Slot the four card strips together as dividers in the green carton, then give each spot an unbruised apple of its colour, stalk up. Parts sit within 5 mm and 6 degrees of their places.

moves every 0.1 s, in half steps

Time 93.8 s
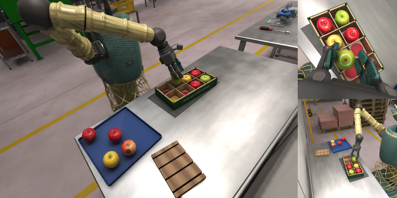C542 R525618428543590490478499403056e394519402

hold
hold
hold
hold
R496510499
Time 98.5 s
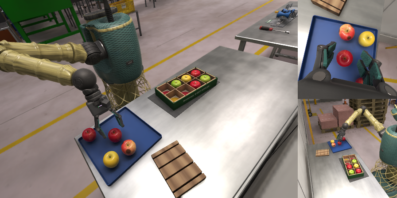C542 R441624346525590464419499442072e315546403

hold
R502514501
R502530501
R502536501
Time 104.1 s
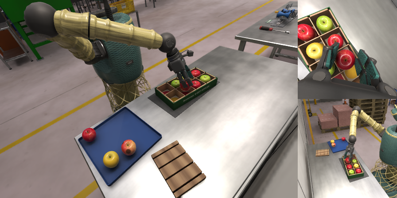C542 R534620411543590490477500403056e399525397

R501538503
R499540502
R500534500
R500526500
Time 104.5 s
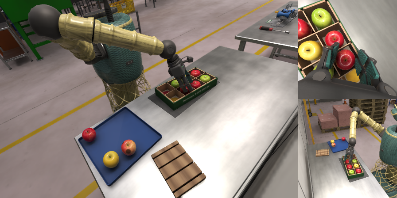C542 R535629411543590490477500403056e402527396

R499520502
R499512502498498499506
R500506500
R500500500500500500500
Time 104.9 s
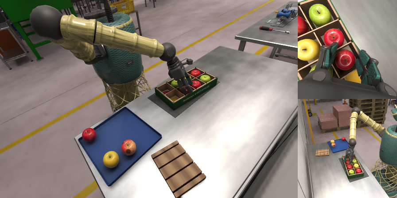C542 R534632411543589490478499402063e403528396

hold
hold
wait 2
R502482501
R496464499500500500510
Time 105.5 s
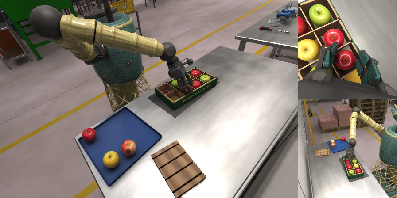C542 R534631411543590490478500402062e402528396

R476448490500504500500
R451444477500508500500
R425456465500512500500
R409476455499516502500
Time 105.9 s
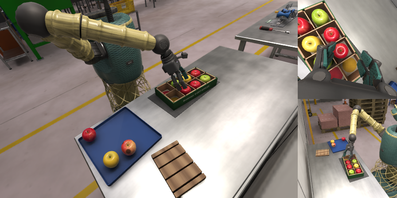C542 R527620408543589488474500403072e389524397

R404490454499516502500
R402496453500516500500
R400500452502518501500
R401500450501518503500
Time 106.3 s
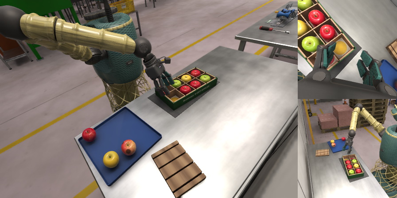C542 R506618397542589483462500407072e367524397

R401500450499518502500
R400500452499518502500
R400500452499518502500
R402500453499518502500
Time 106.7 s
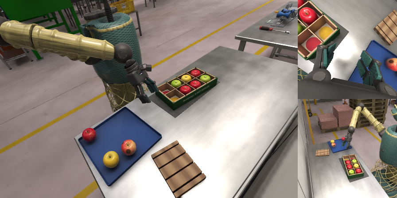C542 R481618385538589477449500414072e345528400

R402500453499518502500
R402502453499518502500
R402502451499518502500
R402500451499518502500
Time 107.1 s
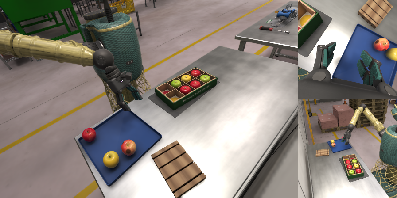C542 R459618374535589472438500422072e324536404

R401498450499518502500
R400500452499518502500e410562523
R401500450499518502500
R401502450499518502500
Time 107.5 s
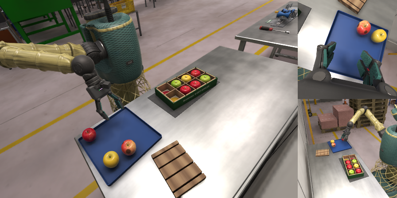C542 R437618364531589468428500430072e303549409

R401502450499518502500
R404506454499518502500
R409512455499516502500e441610514
R419518459499514502500e448634506
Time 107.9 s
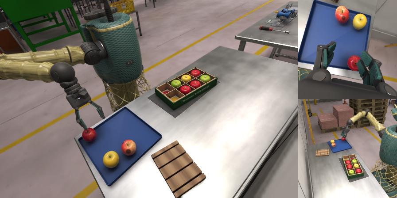C542 R419619355528589465421501439072e287570415

R442526470499510502500e467604504
R468526483e484560503
R489514494e494532500
R499504502499502502500e501514498
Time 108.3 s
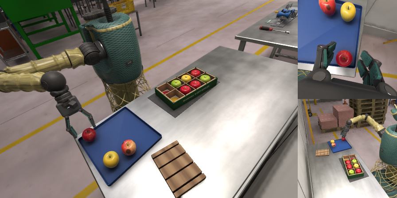C542 R407624349526590464418501443072e283586415

Re500506500
hold
R504498501
hold
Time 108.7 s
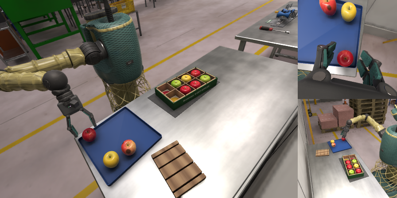C542 R408624350525590463417500444072e283586415

R497506497500500500500
R500516500
R505526504
R505532504
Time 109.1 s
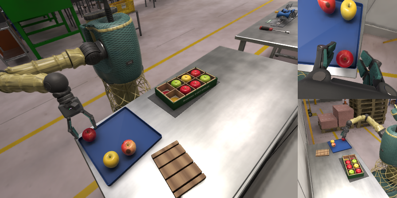C542 R408628349525590463417500444072e283587415

R502530501
R500518500
hold
hold
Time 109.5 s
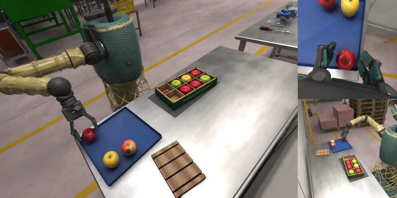C542 R408632349525590463417500444072e282588415

R500498500500500500482
hold
hold
hold
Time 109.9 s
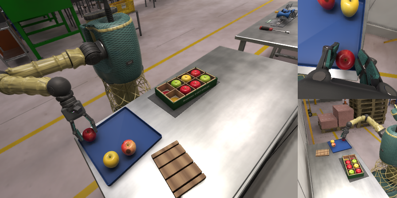C542 R408632349525590463417500444057e282588415

hold
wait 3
R503498503
hold
hold
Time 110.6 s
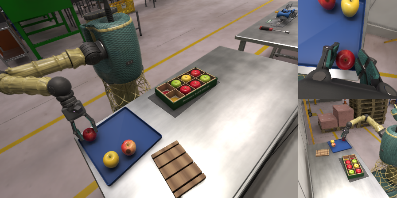C542 R408632350525590463417500444056e282588415

hold
R500480500
R503460503
R512436508500496500500
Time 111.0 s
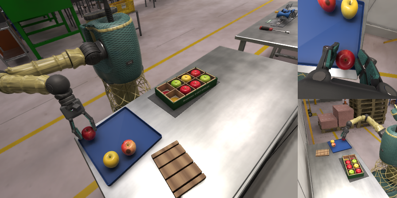C542 R408628350525590463417500444056e283587415

R526424517500490500500
R550430533500486500500
R570446548500482500500
R582464557500482500500e543428478
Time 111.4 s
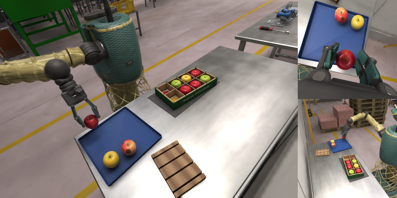C542 R418614356528590466423500436056e288574413

R587480560500482500500e551432475
R589492561500480500500e555434474
R589498561500480500500
R591500562500482500500
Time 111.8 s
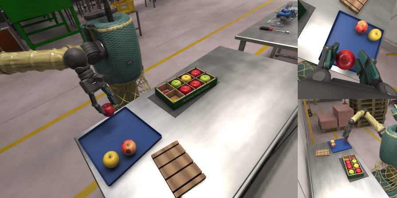C542 R437611369532590470433499426056e300559407

R593500562501480498500
R591500562501480498500
R587500560501482498500
R589500561501480498500
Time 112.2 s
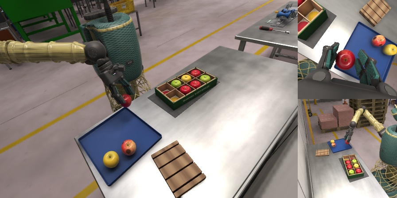C542 R457611383536590475444499417056e317545402

R592500560502480501500
R590500559500482500500e589460479
R591500562501482498500
R589500561501480498500
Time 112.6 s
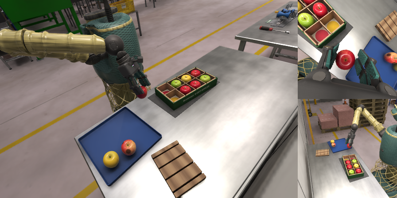C542 R477611396539590480456499410056e337535398

R590500559501480498500
R591504562501480498500
R588508559501482498500
R583516555501482498500
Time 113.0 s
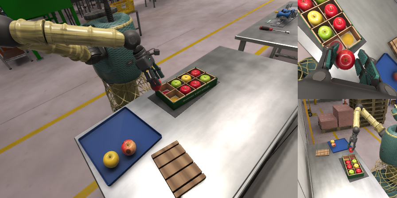C542 R497612409542590486470499405056e359528396

R573524547501484498500
R548526533501490498500
R522526516
R507516504
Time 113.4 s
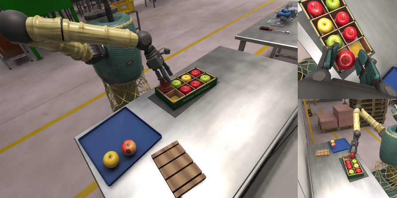C542 R508617417543590489477499403056e372527395

R502508501
hold
hold
hold
hold
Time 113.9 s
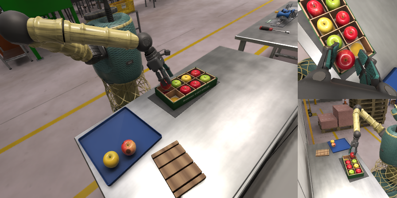C542 R508618417543590490477500403056e373527394

hold
R498500499
R499500497
hold
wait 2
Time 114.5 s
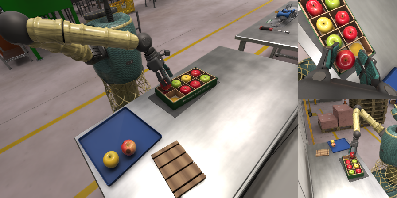C542 R508618417543590490477500403056e373528394

R501510503
R501522504
R501534504
R499540504
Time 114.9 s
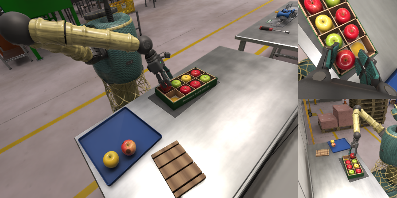C542 R508623417543590490477500403056e374528393

R499538502
R502532501
R500522500
R499516502500500500506
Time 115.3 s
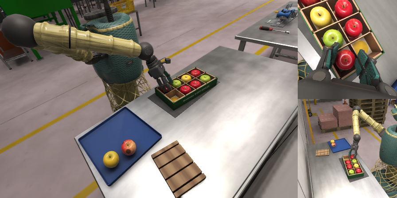C542 R508630417543590490477500403056e377530392

R499508502
hold
R500500500
hold
hold
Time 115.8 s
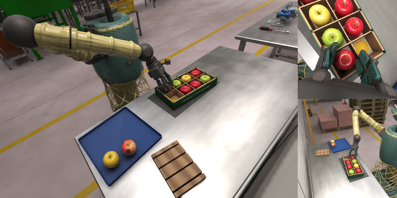C542 R508631417543590490477500403063e378531392

R500484500
R499466497500500500509
R489448484500504500500
R476442463500510500500
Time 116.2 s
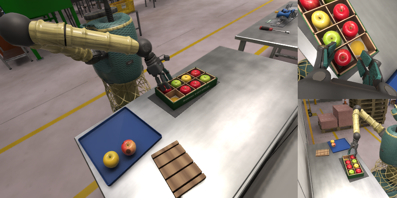C542 R506623415543590489475500403072e374529393

R461456439500520500500e437502505
R448474420500526500500
R442490414500528500500
R440494413499528502500
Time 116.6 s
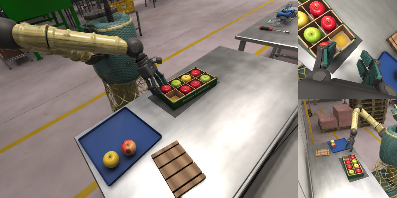C542 R495618397541589481457500410072e359530394

R442498414499530502500
R445500412498530499500
R441500409498530499500
R439500410499530502500
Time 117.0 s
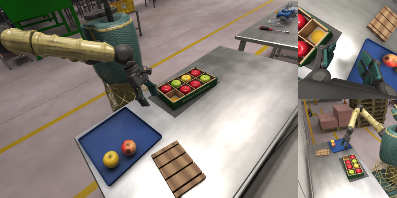C542 R483618380536589474441500419071e347533395

R442500414499528502500
R442500414497528501500
R443500412497530501500
R444500414497530501500
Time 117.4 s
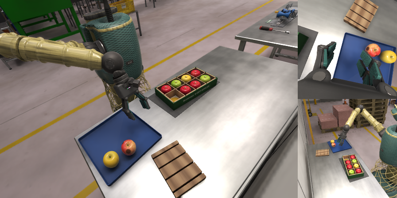C542 R469618359529589466423500436071e338536396

R443502412498530499500
R442500414498528499500e475518500
R442500414499528502500e480516498
R444500414499530502500
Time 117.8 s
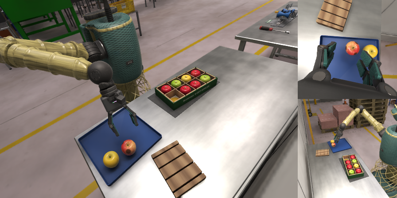C542 R456618339521589461411500454071e332540396

R445502412497530501500
R444506414498528499500
R447514419498528499500
R454520430497524501500
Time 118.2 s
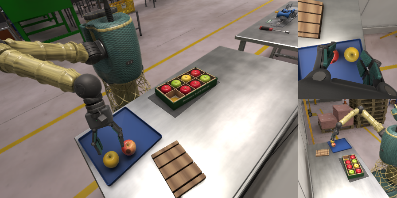C542 R444620321513589457404501474072e330543396

R473522455499514502500
R488522479
R496512492
R498504499
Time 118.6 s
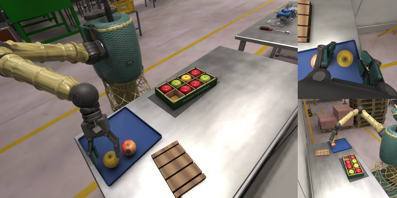C542 R441624316510589456403500478072e331545395

hold
hold
R502500501
hold
R502502501
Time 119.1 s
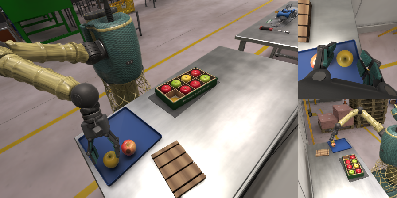C542 R441624316510589456403500477072e330545394

R502514501
R500528500
R500534500
R500532500
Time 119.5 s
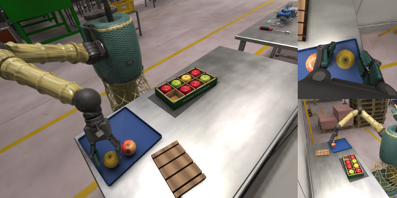C542 R441630316510589456403500477072e331546393

R500518500
hold
R501498503
R501498503500500500483
hold
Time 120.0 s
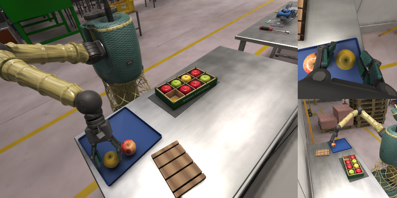C542 R441632316510589456403500477070e331547393

hold
hold
hold
hold
R500484500
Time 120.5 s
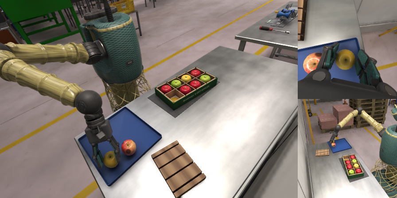C542 R441632316510589456403500477057e331547393

R501464503
R510440509498494499500
R519424519498488499500
R536428539500480500500
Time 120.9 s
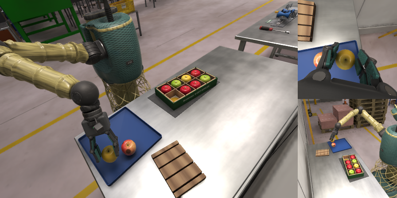C542 R443621318513589456404500473056e330544395

R553442557500474500500
R565464570499472502500
R568478575501472503500
R568490575502472501500e520492496
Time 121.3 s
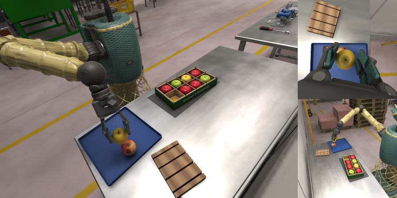C542 R454612330519589459410499456056e333539397

R570496576501472498500e523496493
R572500576501472498500
R574500577500472500500
R575500579500470500500
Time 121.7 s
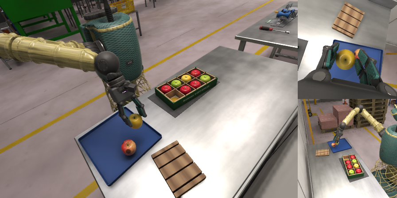C542 R471611349528589464423499437056e340536396

R573498579503470499500
R571498578503470499500
R570500576500472500500
R571500578500472500500
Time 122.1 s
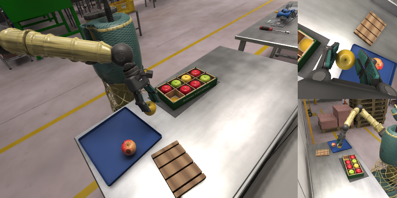C542 R485611364535589471436499423056e350533394

R571498578501472498500
R569498578501470498500
R570502576500470500500
R572504576502472501500
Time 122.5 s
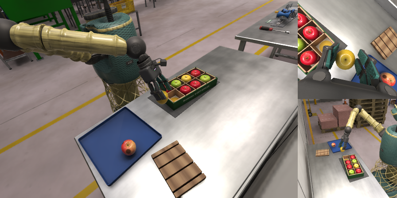C542 R502611383540589480457499410056e362531393

R570508576503472499500
R562516569501474498500
R552522559501478498500
R536526537500486500500
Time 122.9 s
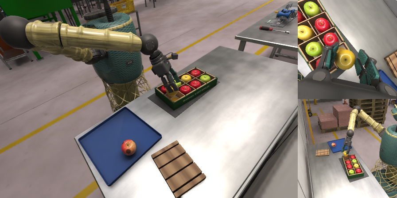C542 R515615398543589488475499403056e375531391

R517524518
R504516506
R501504503
hold
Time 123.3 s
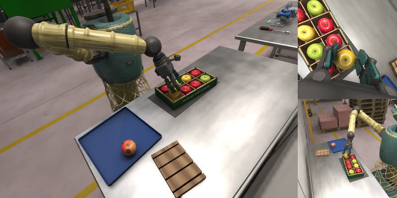C542 R518618400543589489477499403056e379532391

hold
R500500500
hold
R500502500
R498510499
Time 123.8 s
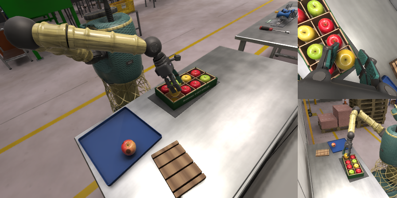C542 R518619401544589489477499403056e379532391

R498522499
R498534499
R499540502
R499540502
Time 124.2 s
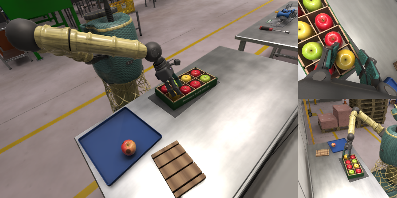C542 R518624400544589489477499403056e380534390

R499532502
R500522500
R502516501500500500506
hold
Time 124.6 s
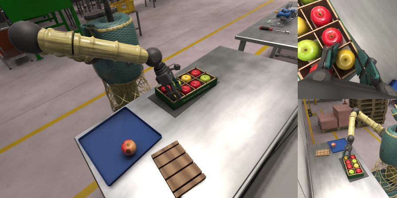C542 R518631400544589489477499403057e382536388

R499502502
hold
R500500500
hold
hold
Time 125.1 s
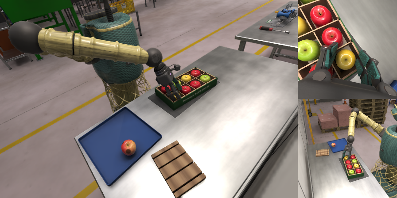C542 R518631401544589489477499403063e382536388

R500486500
R500468500500500500540
R497446501500500500540
R493428502500500500540
